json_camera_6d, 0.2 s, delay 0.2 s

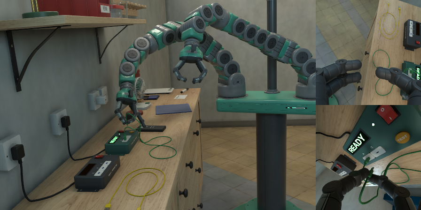R -133 70 1425, 3 90 -44, 83 23 51, 40, tips 0 -7 143, 12 96 134, -12 6 143. L 123 -89 1318, -8 95 -29, -100 -8 2, 22, tips 0 20 129, 12 -19 131, -12 -19 131. Camera 1279, -8 -97 -22
{"right": {"position": [-0.133, 0.070, 1.425], "rotation": [-0.561, 0.376, 0.738, 0.828, 0.226, 0.514], "gripper": 0.040, "thumb": [0.000, -0.007, 0.143], "index": [0.012, 0.096, 0.134], "middle": [-0.012, 0.006, 0.143]}, "left": {"position": [0.123, -0.089, 1.318], "rotation": [0.001, -0.293, -0.956, -0.997, -0.076, 0.022], "gripper": 0.022, "thumb": [0.000, 0.020, 0.129], "index": [0.012, -0.019, 0.131], "middle": [-0.012, -0.019, 0.131]}}

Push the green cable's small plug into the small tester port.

{"right": {"position": [-0.134, 0.102, 1.433], "rotation": [-0.554, 0.364, 0.749, 0.833, 0.226, 0.506], "gripper": 0.025, "thumb": [0.000, 0.006, 0.137], "index": [0.012, 0.096, 0.134], "middle": [-0.012, -0.015, 0.131]}, "left": {"position": [0.132, -0.085, 1.306], "rotation": [-0.031, -0.288, -0.957, -0.997, -0.063, 0.052], "gripper": 0.021, "thumb": [0.000, 0.020, 0.129], "index": [0.012, -0.019, 0.131], "middle": [-0.012, -0.018, 0.131]}}
